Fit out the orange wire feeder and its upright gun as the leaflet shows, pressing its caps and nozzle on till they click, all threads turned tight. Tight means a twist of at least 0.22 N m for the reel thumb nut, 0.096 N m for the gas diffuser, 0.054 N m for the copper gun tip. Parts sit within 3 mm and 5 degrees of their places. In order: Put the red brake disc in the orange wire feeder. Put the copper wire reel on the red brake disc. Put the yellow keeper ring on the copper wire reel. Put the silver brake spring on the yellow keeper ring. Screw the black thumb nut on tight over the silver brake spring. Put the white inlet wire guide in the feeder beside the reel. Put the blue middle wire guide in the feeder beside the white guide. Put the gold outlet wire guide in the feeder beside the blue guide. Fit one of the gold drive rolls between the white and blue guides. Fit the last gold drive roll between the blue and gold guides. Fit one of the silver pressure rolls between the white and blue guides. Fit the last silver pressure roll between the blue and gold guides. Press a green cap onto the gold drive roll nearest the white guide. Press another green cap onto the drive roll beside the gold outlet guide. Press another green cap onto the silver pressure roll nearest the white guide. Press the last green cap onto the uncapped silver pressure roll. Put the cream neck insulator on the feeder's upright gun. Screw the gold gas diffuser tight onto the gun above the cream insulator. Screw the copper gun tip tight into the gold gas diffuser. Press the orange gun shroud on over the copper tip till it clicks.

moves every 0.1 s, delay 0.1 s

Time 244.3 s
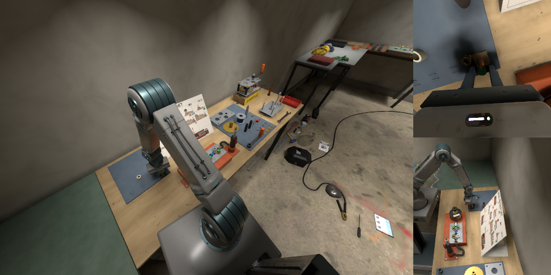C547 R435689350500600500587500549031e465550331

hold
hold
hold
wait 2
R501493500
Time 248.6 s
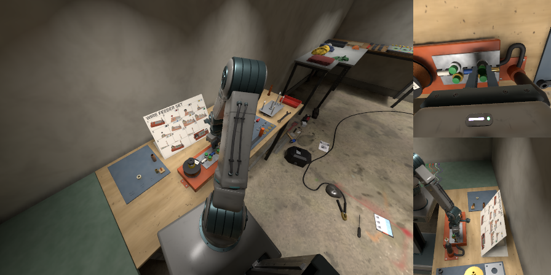C547 R512670389500600500572500570018e523540339

R500506500
R500506500
R500506500
R500506500
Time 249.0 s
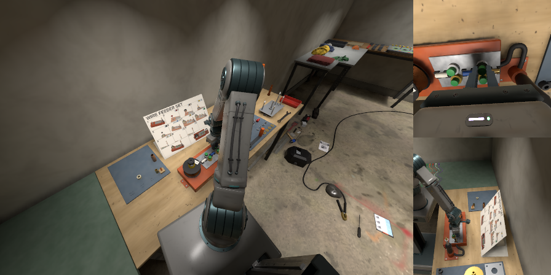C547 R512673389500600500572500570018e523541341

R500506500
R500507500
R500510500
R500510500
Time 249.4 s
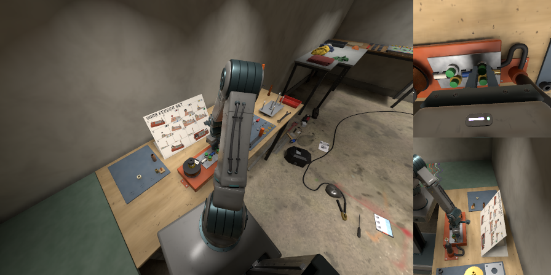C547 R512674390500600500572500570018e523542342

hold
hold
R500505500500500500500
R499501500500500500510
R499500500
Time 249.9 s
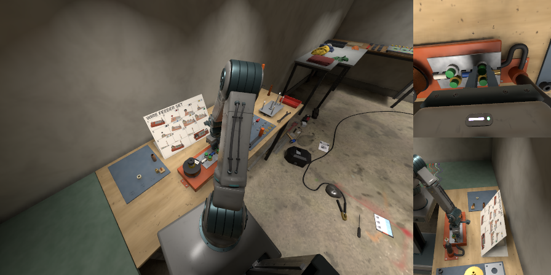C547 R512674390500600501572500570018e523542342

hold
hold
R501498500
R500493500
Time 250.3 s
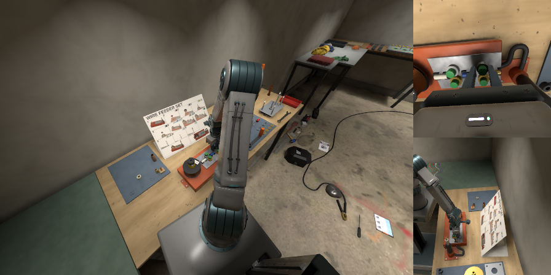C547 R512674390500600500572500570028e522542342

R498486499
R489479496
R478477491
R463481486
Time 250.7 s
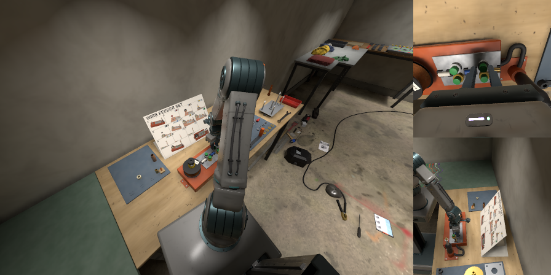C547 R510669389500600500572500570028e522539338

R453488481
R446493479
R445496479
R445498479
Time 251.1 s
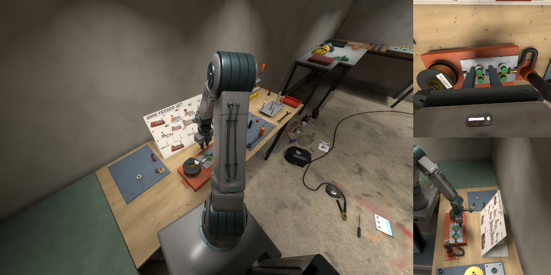C547 R493663382500600500572500570028e513535332

R446501479500500501504
R445502479
R445502479500500500504
R445502479
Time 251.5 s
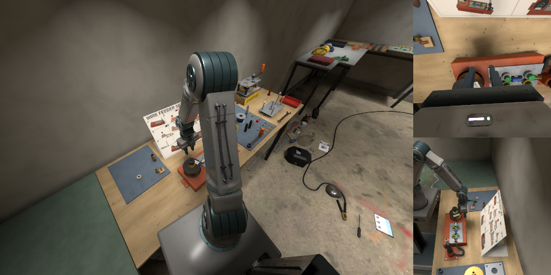C547 R471663373500600501572500570032e502534329

R446503479
R446504479
R446505479e473509501
R445506479e472511501
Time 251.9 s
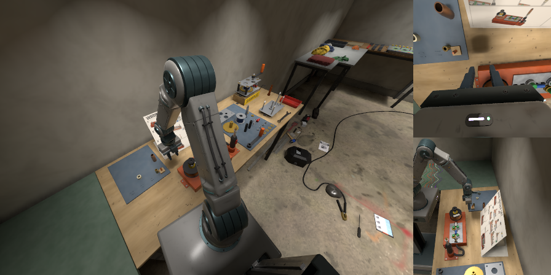C547 R449664364500600501572499570034e489536328

R446506479e470512499
R446507479e467513497
R446508479e466515497
R447510480e465517497
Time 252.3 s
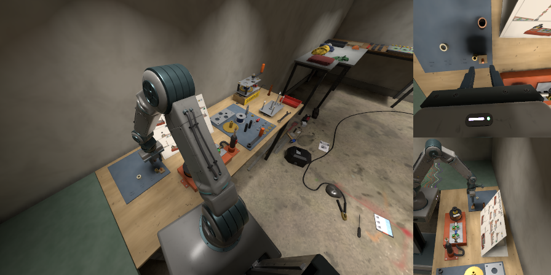C547 R428667356500600501572499570034e477540327

R448513480e465519496
R456515483e469520497
R466515487e475518498
R479514492e483514500
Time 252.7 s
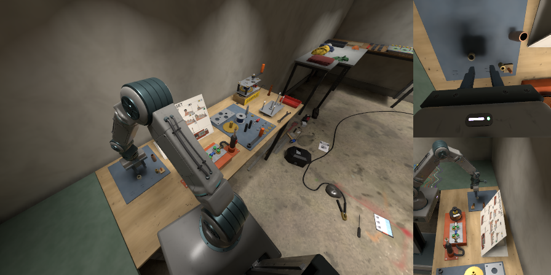C547 R407672347500600500572499570034e463548326

R488512495e488510500
R495509498
R498505500
hold
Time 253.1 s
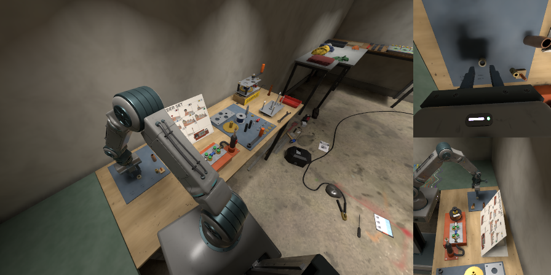C547 R401677345500600500572499570034e457553326

R500501500
hold
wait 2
R501505500
R502512501
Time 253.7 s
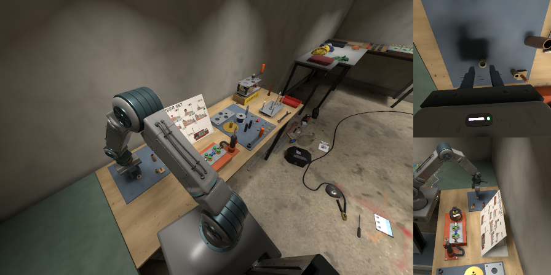C547 R401677345500600500572500570034e457553326

R502520501
R501523500
R500521500
R500515500
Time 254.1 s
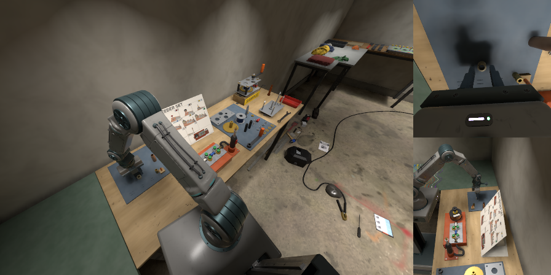C547 R401684345500600500572500570034e454557327

R500509500
R500504500
hold
hold
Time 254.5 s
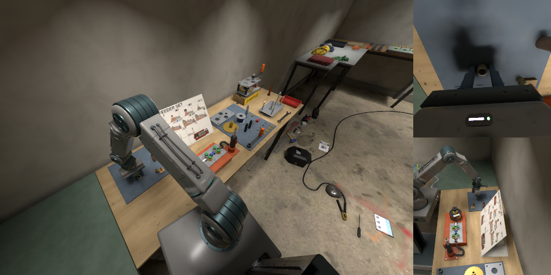C547 R401689345500600500572500570034e452560328

R501500500499500500475
hold
R500500500500500500500
hold
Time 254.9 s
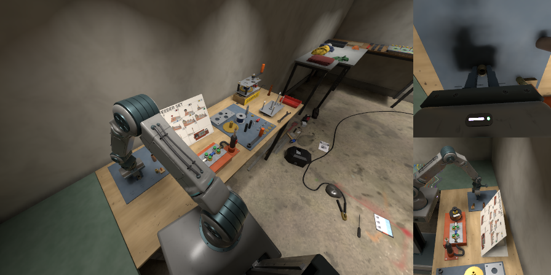C547 R401689345500600500572500570020e453560329

hold
hold
R501493500
R502486501
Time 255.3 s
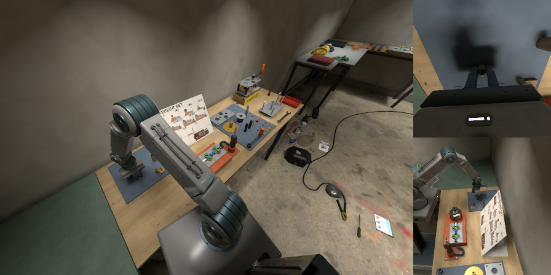C547 R401689345500600500572500570020e452560328

R510477504
R521472508
R534469513
R544469516
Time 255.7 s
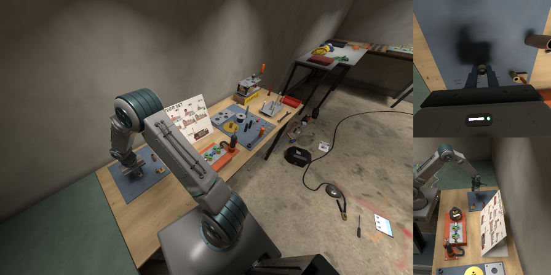C547 R405681346500600500572500570020e458554327

R549471518
R551472518
R551474519
R551475519
